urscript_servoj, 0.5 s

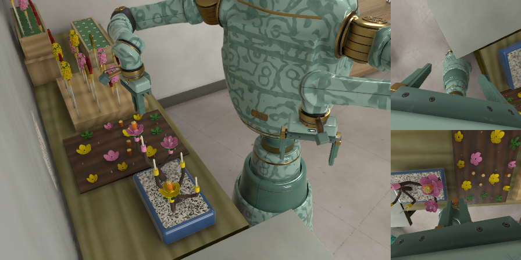R joints 67 64 -62 124 124 -122 115, 381 -292 257, 0 0 -100, -29 -96 0, 14. L joints 107 60 -108 143 -122 97 -103, 294 222 261, 0 0 -100, 41 -91 -1, 110. Torso joints 388. Base. Camera 1011 473 949, -59 -51 -63, -62 79 -6
servoj([1.1677, 1.1233, -1.0758, 2.1597, 2.1631, -2.1316, 2.0063]) # right
rq_move(221) # right
servoj([1.8658, 1.0498, -1.8832, 2.5004, -2.1261, 1.6977, -1.7987]) # left
rq_move(0) # left
set_torso([0.388])
set_base([0.000, 0.000, 0.0000])

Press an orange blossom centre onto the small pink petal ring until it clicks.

servoj([1.1939, 0.8430, -1.2032, 2.1700, 2.0919, -2.1673, 2.3032]) # right
rq_move(254) # right
servoj([1.8652, 1.0495, -1.8833, 2.5018, -2.1274, 1.6973, -1.7966]) # left
set_base([0.000, 0.000, -0.0005])
